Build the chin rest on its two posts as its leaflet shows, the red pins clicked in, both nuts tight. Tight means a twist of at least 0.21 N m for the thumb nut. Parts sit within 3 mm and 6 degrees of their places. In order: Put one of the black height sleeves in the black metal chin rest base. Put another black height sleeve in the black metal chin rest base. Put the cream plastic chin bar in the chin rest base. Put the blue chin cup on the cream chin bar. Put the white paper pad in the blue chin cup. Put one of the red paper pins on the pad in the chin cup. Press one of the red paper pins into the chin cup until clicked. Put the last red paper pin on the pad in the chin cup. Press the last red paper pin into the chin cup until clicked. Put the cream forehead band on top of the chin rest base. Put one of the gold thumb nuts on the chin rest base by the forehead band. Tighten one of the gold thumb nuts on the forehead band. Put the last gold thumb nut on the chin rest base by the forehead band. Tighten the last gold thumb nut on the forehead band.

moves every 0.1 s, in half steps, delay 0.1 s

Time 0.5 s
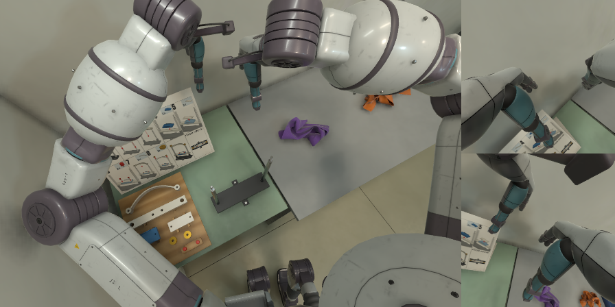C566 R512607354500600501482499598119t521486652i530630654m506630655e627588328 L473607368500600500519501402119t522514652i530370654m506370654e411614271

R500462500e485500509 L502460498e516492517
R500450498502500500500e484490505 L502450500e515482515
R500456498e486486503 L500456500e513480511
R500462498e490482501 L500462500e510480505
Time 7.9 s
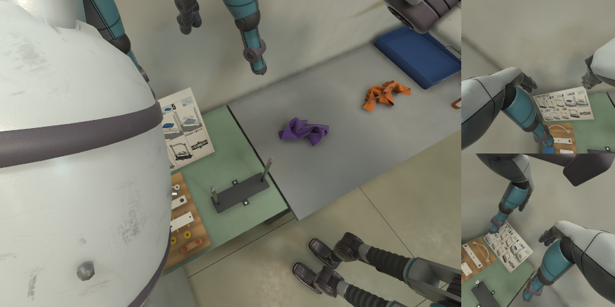C566 R496553323499600500425500566119t521486652i530630654m506630655e595560364 L457553311499600500576500435119t522514652i530370654m506370654e478576209

Li495500500m500542491
Li493500499m501567464
Li494500499m502560445
Lm501533454
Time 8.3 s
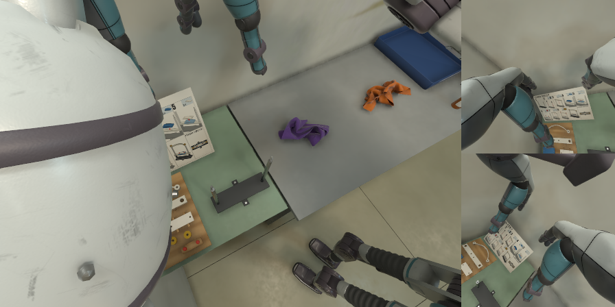C566 R496553324499600500425500566119t521486652i530630654m506630655e595560364 L457553311499600500576500435094t522514652i524371653m508427633e478576209

Lm501509473
Lm501501489
Lm501500495
hold
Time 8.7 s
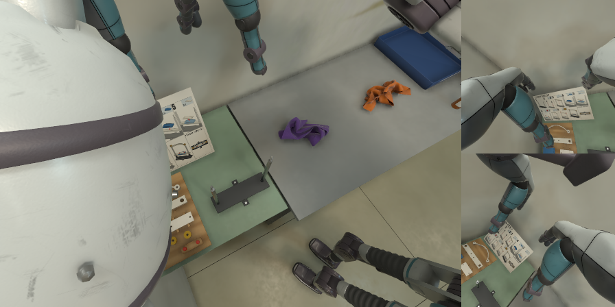C566 R496553323499600500425500566119t521486652i530630654m506630655e595560364 L457553311499600500576500435086t522514652i522371653m508445594e478576209

hold
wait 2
R527512512500492500500e540492527 L497520488498500502500t500498500i500509502e495494468
R556526523500484500500e583484553 L494544476494500505500t500495501i500512502e492486432
R579534533500480500500e616478566 L491564463493500507500t500492501i500514501e491496418
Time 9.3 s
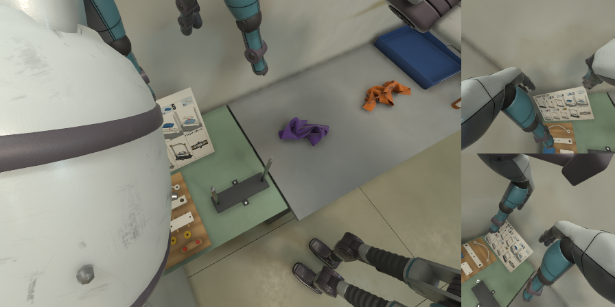C566 R500555325500600501422499563119t521486652i530630654m506630655e603558370 L456557309498600498576500435082t522512652i522375654m509445593e477575203

R592536536498478500500e626490563 L490576455491500509500t500491501i500512500e494520426
R594540538498476500500e620522558 L487588449491500509500t499490500i499511500e498538432
R592542538498474500500e613544550 L483592449491502507500t499489500i499510500e500542434
R590546538498474498500e612552542 L481596447489502507500t500489500i500511500e502540434
